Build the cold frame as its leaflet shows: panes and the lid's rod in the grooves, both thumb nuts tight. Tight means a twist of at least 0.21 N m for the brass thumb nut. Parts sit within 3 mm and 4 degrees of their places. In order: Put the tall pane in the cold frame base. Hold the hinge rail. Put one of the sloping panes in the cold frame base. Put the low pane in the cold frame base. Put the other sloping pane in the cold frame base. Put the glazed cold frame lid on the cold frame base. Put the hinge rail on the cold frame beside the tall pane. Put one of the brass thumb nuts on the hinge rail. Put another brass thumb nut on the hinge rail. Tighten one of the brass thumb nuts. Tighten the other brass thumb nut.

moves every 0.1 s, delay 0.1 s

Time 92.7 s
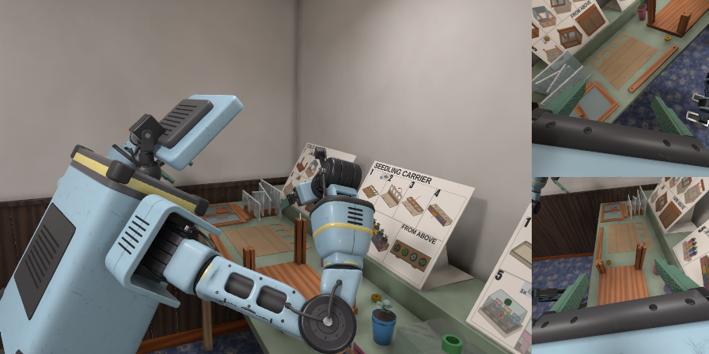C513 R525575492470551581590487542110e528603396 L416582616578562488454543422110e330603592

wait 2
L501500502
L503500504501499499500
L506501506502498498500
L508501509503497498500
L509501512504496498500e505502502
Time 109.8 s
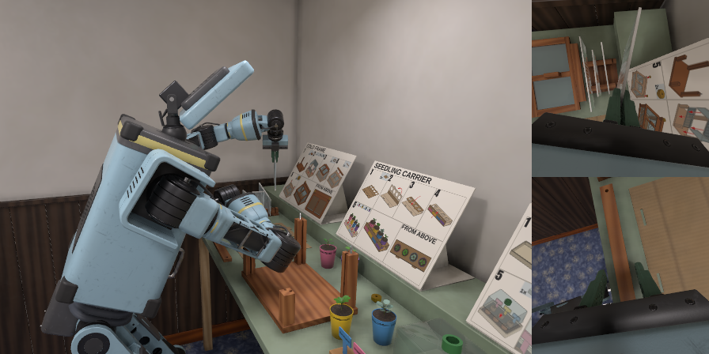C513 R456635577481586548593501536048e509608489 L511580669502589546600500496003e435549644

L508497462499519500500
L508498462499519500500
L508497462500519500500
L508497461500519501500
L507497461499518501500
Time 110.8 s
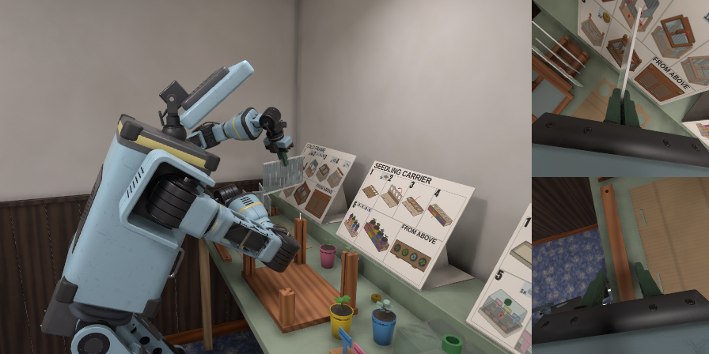C513 R456635577481586548593501536048e509608489 L521576627531589533573500431003e438548642

L507498461499519500500
L508495460500519500500
L507498461500518500500
L507497460500518500500
L506496460500519500500
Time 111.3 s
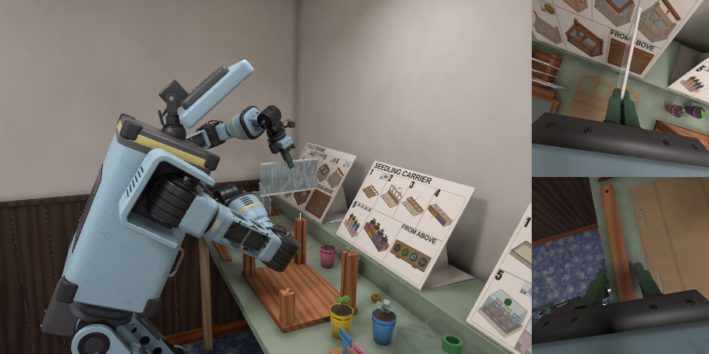C513 R456635577481586548593501536048e509608489 L526574605541589520544500410003e444547639

L506496461500519500500
L506497461499519500500
L507497460499519500500
L506497460500518500500e514495486
L506496460500519500500
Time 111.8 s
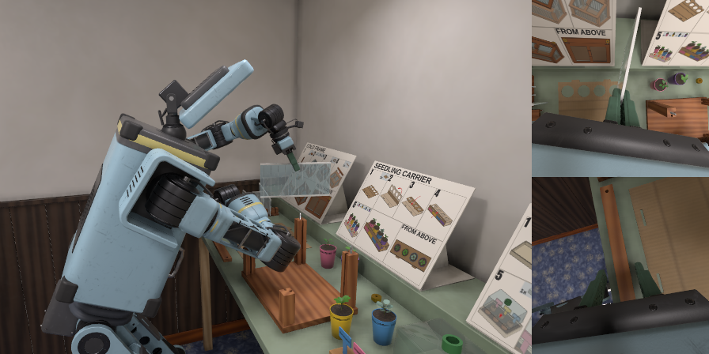C513 R456635577481586548593501536048e509608489 L530572583545589504509500400003e452547632

L506496460500519500500
L505498461499518500500
L505496461499518500500
L505496460500519500500
L505496460500519500500
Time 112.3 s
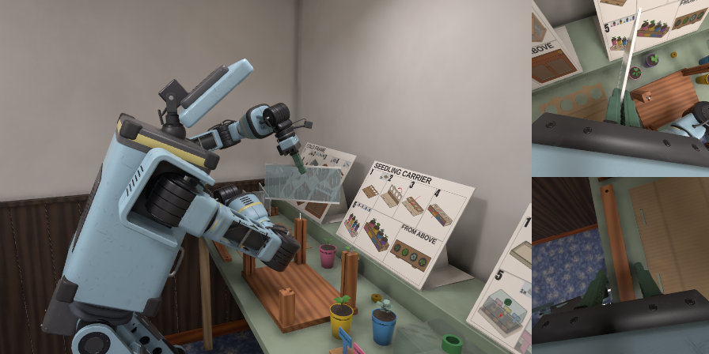C513 R456635577481586548593501536048e509607488 L534570561544589488474500403003e461545623

L505496460500519500500
L505496461500518499500
L505497460500519500500
L505497461500519500500
L504496461499518500500
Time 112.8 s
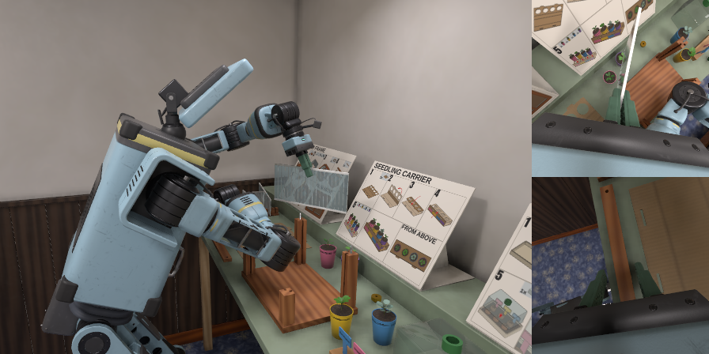C513 R456635577481586548593501536048e509607488 L538568539537589474441500419003e471545610

L504496461499518500500
L504496461500519500500
L504498461500519499500
L504499461500518499500
L503506466500516500500
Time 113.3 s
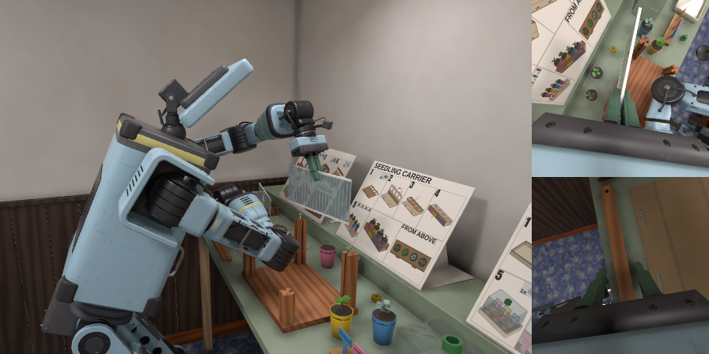C513 R457635577481586548593501536048e509607488 L541566518525589462417500445003e478545593

L502517475500512500500
L502523485499507500500
L501520494499503500500
L500513499500501500500
L500506500
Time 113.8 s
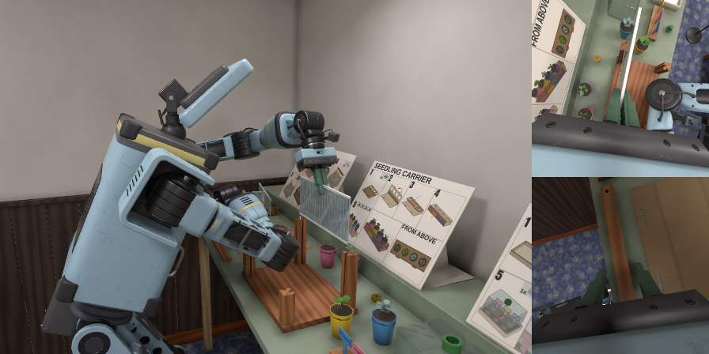C513 R457635577481586548593501536048e509607488 L542574506518589458408500462003e482550583

hold
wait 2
L500500500
L501501498499501500500
L501502496499501499500
L501502496
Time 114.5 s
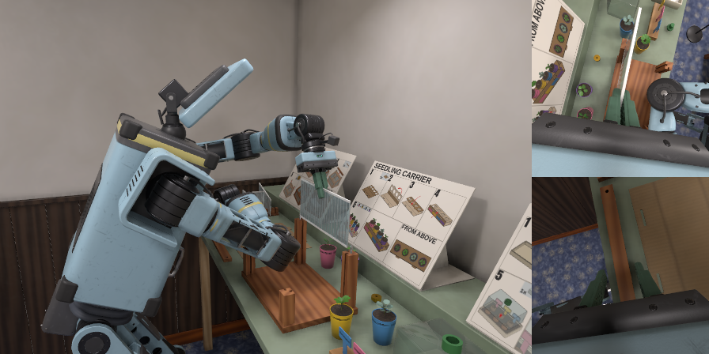C513 R456635577481586548593501536048e509607488 L543576506517589457407500462003e482551582

L501501497499500500500
hold
L500501500
L500503500
L500504500
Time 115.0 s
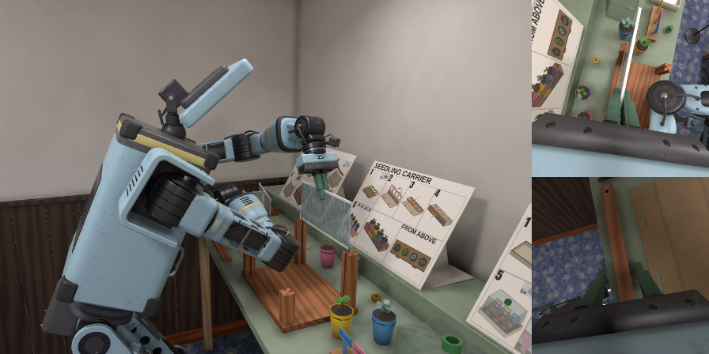C513 R457635577481586548593501536048e509607488 L543577504518588456407500463003e482552582

L500504500
L500504500
L500505500
L500504500
hold
